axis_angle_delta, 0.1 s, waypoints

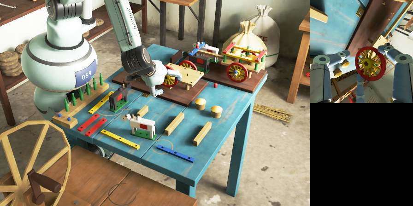R 457 -45 116, 1 71 -70, 0 70 71, 84, tips 0 -39 145, 49 23 147, -50 24 147. Base. Camera 1020 -1065 849, -41 70 -58, 86 51 -1

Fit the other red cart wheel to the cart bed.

position: -0.1 0.0 -5.2; rotation: -1.00 0.06 -0.07 0.4; gripper: 7.0; thumb: 0.0 0.1 0.0; index: -1.3 -0.3 0.0; middle: 1.3 -0.3 0.0
